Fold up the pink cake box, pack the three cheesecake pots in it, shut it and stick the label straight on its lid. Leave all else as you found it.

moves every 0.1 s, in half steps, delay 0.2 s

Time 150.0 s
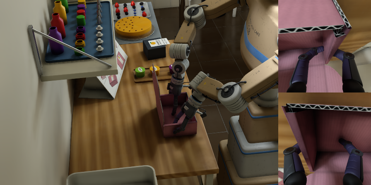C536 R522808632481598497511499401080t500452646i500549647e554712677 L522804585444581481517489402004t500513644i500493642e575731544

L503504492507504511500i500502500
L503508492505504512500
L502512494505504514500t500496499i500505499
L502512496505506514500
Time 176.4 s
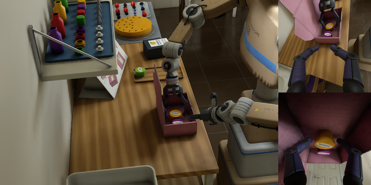C536 R525805613505589455599500511069t500457646i500542646e553713681 L543770563457563565590530531031t500524646i500476646e616711484

R501418508i500501500
R502414524500506498500
R502424546500512498500
R504452573498520500500
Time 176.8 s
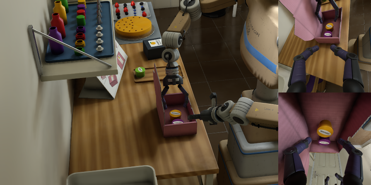C536 R525790615504589455600500510074t500455646i500545646e550705687 L543770563457562565590530531031t500524646i500476646e616711484

R502478596498528500500
R501492604500532498500
R502494602500532498500e527494591
R501494604500532498500e535492591
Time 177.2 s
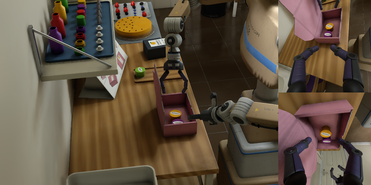C536 R524781631496589455600501492074t500455646i500545646e551700707 L543770563457562565590530530031t500524646i500476646e616711484

R501494604500532498500e539496584
R497496604500532498500e542494576
R490496601500534500500
R478496597500534500500
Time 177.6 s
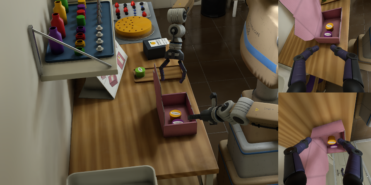C536 R524780654485589457595500467074t500455646i500545646e558699727 L543770563457562565590530531031t500524646i500476646e616710484

R468498594500534500500
R456502591500534500500
R447502586500534500500
R439502581500532500500
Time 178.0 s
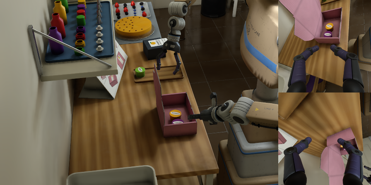C536 R518780676475589462583500444074t500455646i500545646e568698740 L543770563457563565590530531031t500524646i500476646e616710484

R437502579502532500500
R438504575502532500500
R438502573502532502500
R442502571502532502500
